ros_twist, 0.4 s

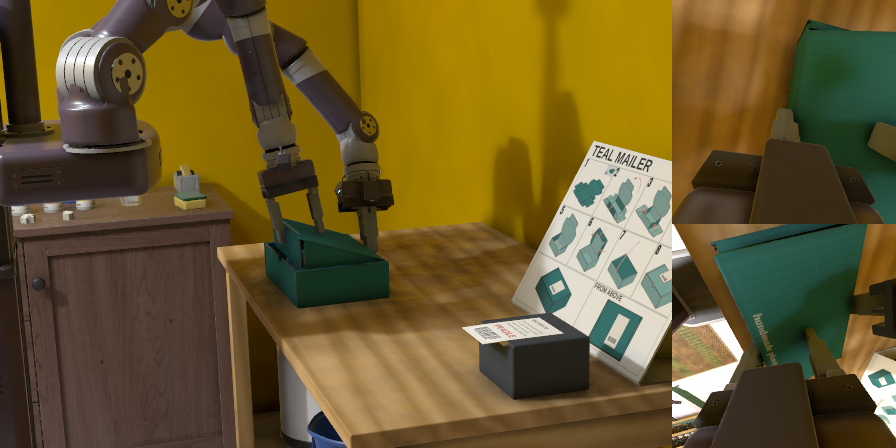R 397 31 886, 16 -13 -98, 99 3 16, 61. L 530 41 842, -4 -42 -91, -100 -2 5, 0. Base. Camera -12 -1885 1322, 24 95 -21, 97 -25 -4

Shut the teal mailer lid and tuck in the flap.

right_twist: {linear: {x: -0.040, y: -0.002, z: -0.032}, angular: {x: 0.00, y: 0.11, z: 0.00}}
right_gripper: {position: 0.058}
left_twist: {linear: {x: 0.000, y: 0.000, z: 0.000}, angular: {x: 0.00, y: 0.00, z: 0.00}}
left_gripper: {position: 0.000}
cmd_vel: {linear: {x: 0.000, y: 0.000}, angular: {z: 0.000}}
